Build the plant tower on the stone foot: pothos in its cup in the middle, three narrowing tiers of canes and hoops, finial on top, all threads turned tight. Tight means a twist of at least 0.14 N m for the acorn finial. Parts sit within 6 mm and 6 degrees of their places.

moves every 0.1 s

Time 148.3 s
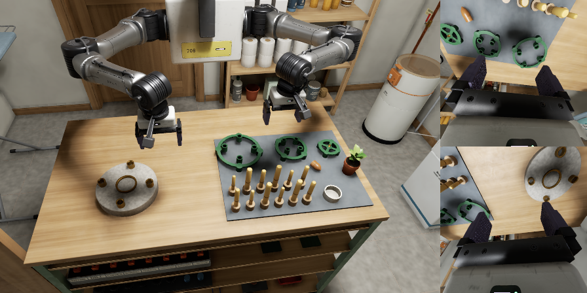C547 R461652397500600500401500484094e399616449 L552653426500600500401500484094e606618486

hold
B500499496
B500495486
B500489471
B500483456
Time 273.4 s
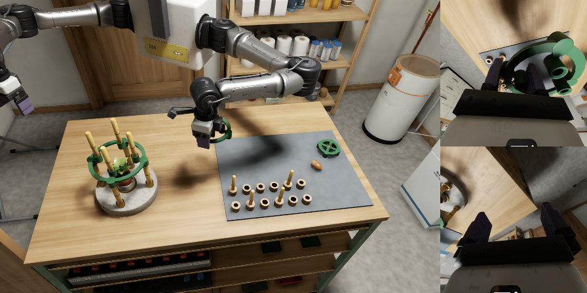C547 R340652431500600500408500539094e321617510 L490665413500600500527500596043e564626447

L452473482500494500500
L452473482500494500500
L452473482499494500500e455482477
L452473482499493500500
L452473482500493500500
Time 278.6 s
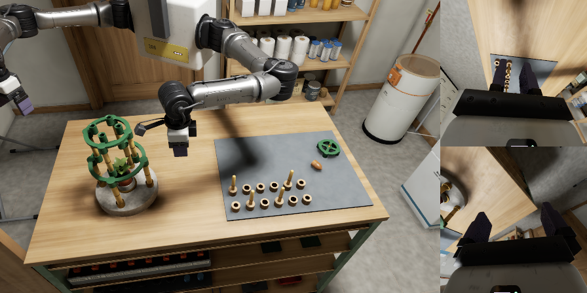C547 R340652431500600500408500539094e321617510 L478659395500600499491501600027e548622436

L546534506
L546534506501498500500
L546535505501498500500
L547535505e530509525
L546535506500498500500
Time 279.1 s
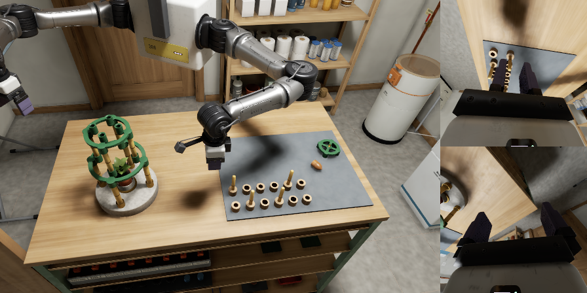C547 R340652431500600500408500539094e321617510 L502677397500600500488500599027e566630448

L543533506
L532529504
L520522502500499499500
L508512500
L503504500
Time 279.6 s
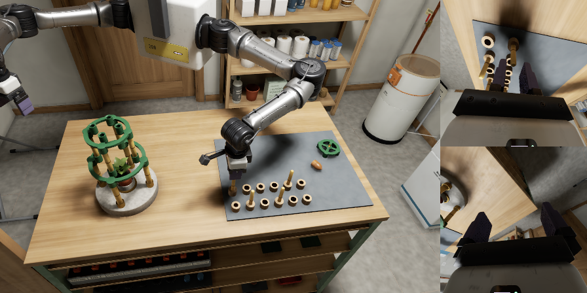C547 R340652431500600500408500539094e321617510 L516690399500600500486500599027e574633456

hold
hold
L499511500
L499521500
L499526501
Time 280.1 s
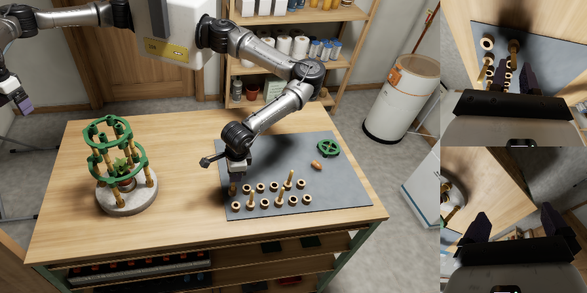C547 R340652431500600500408500539094e321617510 L516694399500600500486500599027e573634455

L500522500
L500514500
hold
hold
L500500500500500501473
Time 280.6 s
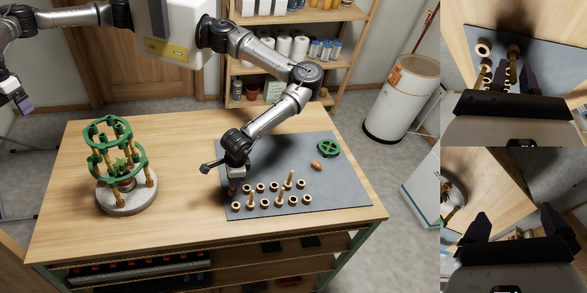C547 R340652431500600500408500539094e321617510 L516700399500600500486500599027e573636455

hold
hold
hold
hold
hold
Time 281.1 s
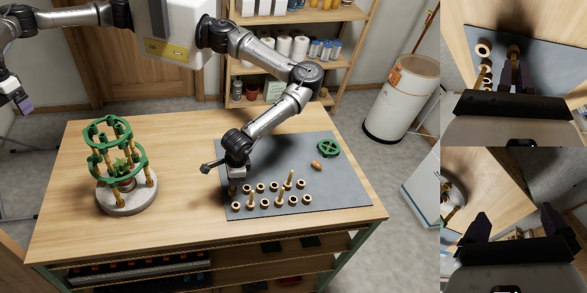C547 R340652431500600500408500539094e321617510 L516700399500600500485500599011e573636455

hold
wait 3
L500486500
L499472500
L497460500
L493456500e500487498
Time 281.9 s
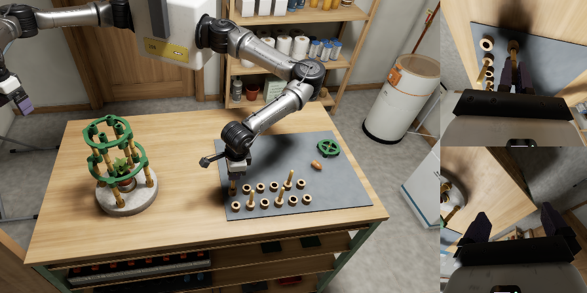C547 R340652431500600500408500539094e321617510 L515691399499600500485500599011e574634456

L481455500
L469457500
L462460500
L460461500
L460462500
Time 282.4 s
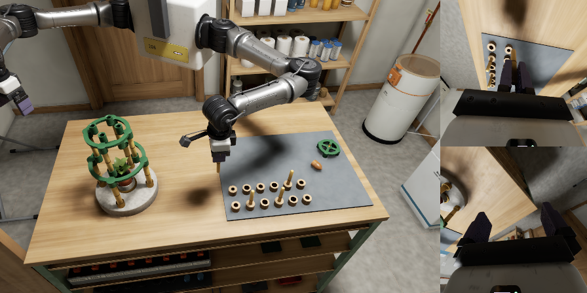C547 R340652431500600500408500539094e321617510 L501669399500600500485500599011e566628448

L460462500e472483479
L459462500
L459462500
L460461500
L460462501
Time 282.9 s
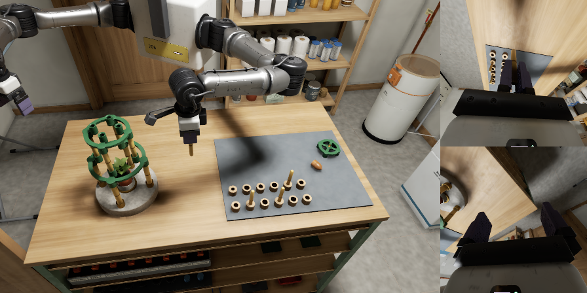C547 R340652431500600500408500539094e321617510 L480649399500600500485500599011e550619438

L460461501
L460462500e462475488
L460462500e461468492
L460462500e460466495
L460462501e460464499
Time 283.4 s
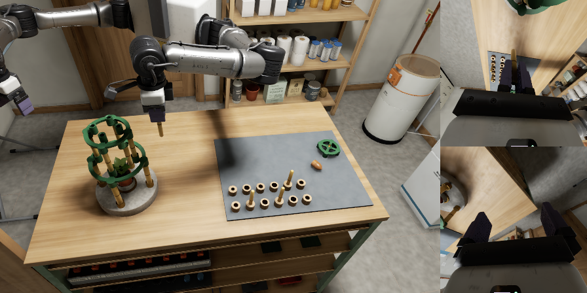C547 R340652431500600500408500539094e321617510 L459629400500600500485500599011e531605433

L459462501499500500500e458465502
L456466500e454472502
L453473500e450481501
L449485500e448488501
L447496501
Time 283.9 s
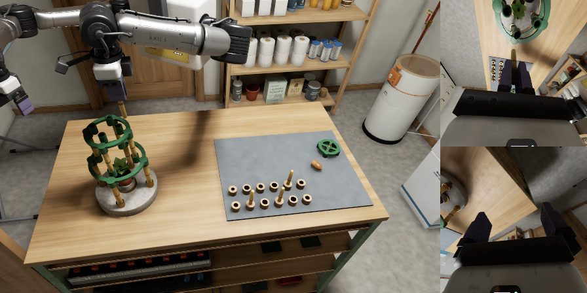C547 R340652431500600500408500539094e321617510 L436614400500600500485500599011e506593433

L447507501
L451513500
L464516500
L478515500
L491510500
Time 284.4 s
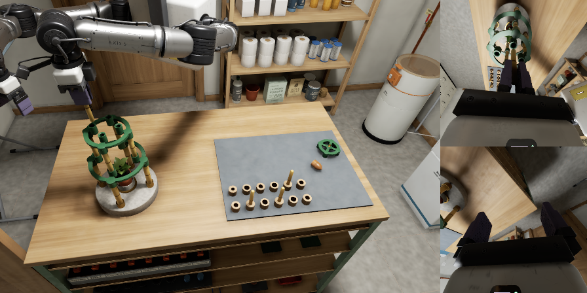C547 R340652431500600500408500539094e321617510 L415619400500600500485500599011e486595434

hold
hold
hold
L500507499
L501514498
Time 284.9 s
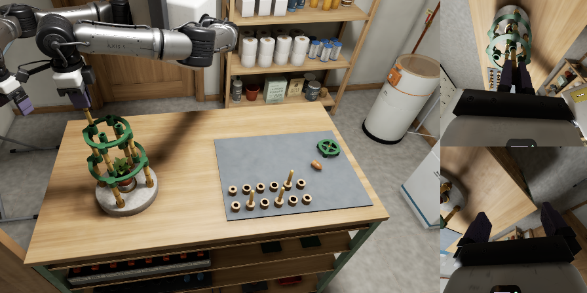C547 R340652431500600500408500539094e321617510 L414622400500600500486500599011e486596434

L501518498e503506496
L500516499501500500500e503504498
L500510500
hold
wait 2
L500501500500500500514
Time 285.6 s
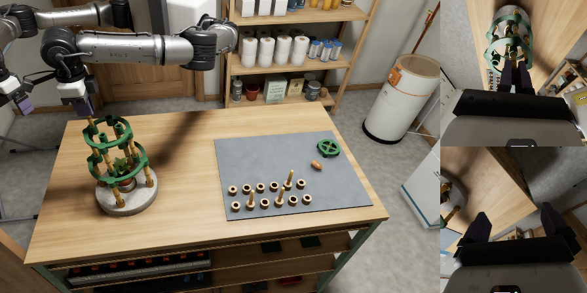C547 R340652431500600500408500539094e321617510 L414627400500600500486500599011e487598433

hold
hold
hold
hold
hold
hold
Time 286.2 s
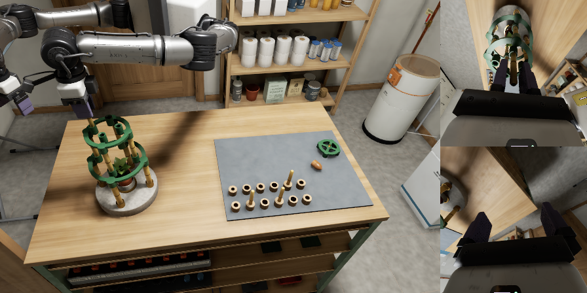C547 R340652431500600500408500539094e321617510 L414628400500600500486500599025e487598433

hold
hold
L500487500
L501474500
L504468500
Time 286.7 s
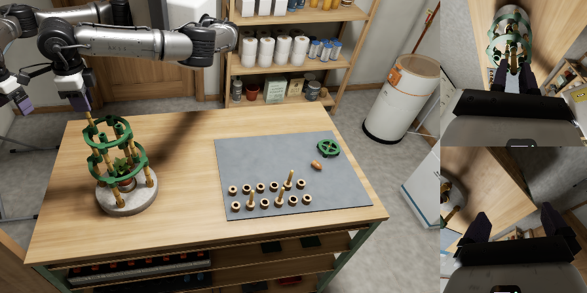C547 R340652431500600500408500539094e321617510 L415621400500600500485500599025e486596434

L510474499
L523482497
L536493495500500500503
L544509494e546503493
L545523495
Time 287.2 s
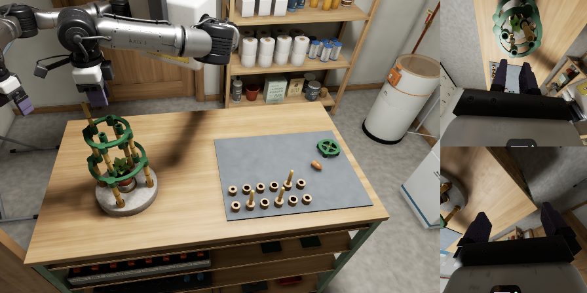C547 R340652431500600500408500539094e321617510 L430617398500600500486500599028e497594433

L545530495
L545532494
L546532494
L546532494e546517502
L546532494
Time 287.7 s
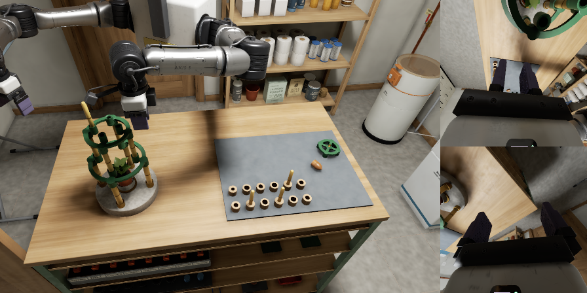C547 R340652431500600500408500539094e321617510 L453634395500600500486500599028e522603431

L546531494
L546532494
L545532494
L546532494e537516512
L546531494
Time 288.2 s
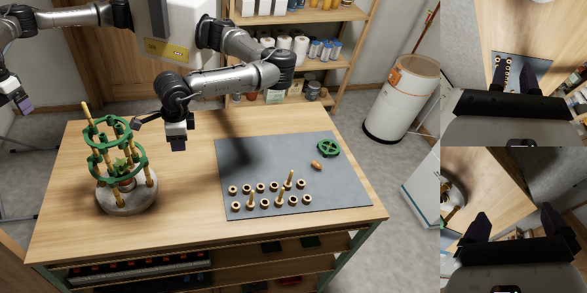C547 R340652431500600500408500539094e321617510 L477650392500600500486500599028e543613435

L546531495
L546532495
L546532495
L546532494
L545531494e525511517
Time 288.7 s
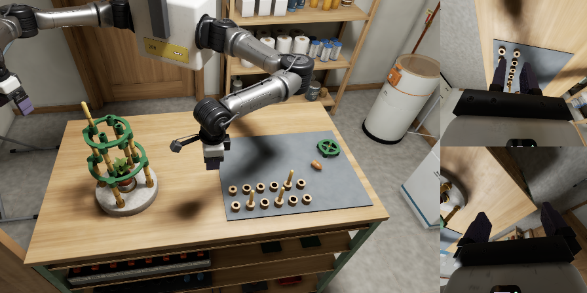C547 R340652431500600500408500539094e321617510 L501667389500600500486500599028e559622443

L546531494
L545531494
L546532494
L545531494
L542530495
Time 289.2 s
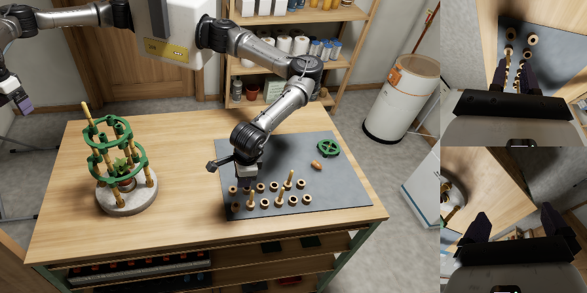C547 R340652431500600500408500539094e321617510 L524683386500600500486499599028e570628452

L532526496
L520521498
L508512499
hold
hold
hold
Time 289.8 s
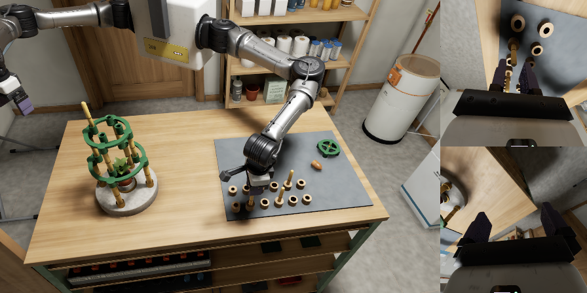C547 R340652431500600500408500539094e321617510 L531690385500600500486500599028e572631454

hold
L500510500
L499521500
L499526501
L499523501e498502498
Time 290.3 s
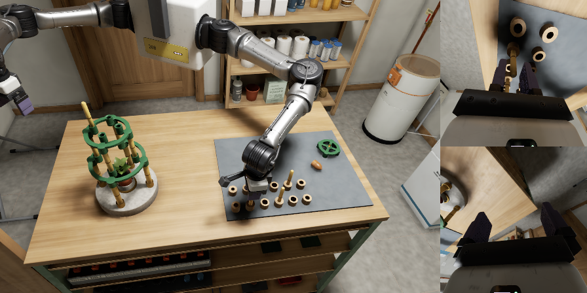C547 R340652431500600500408500539094e321617510 L531698385500600500486500599028e571632453

L500514500
L500504499499500500500
hold
L500500500500500500472
hold
L500500500
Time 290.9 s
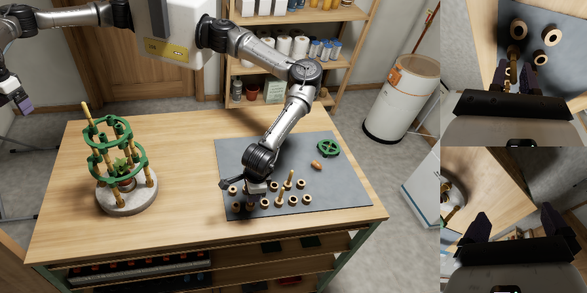C547 R340652431500600500408500539094e321617510 L531700385500600500486500599028e571632453

hold
hold
hold
hold
hold
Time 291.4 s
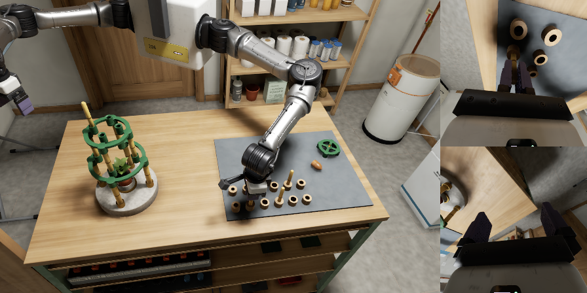C547 R340652431500600500408500539094e321617510 L531700385500600500486500599011e571632453

L500487500
L500472500
L497460500
L491456502
L477457505
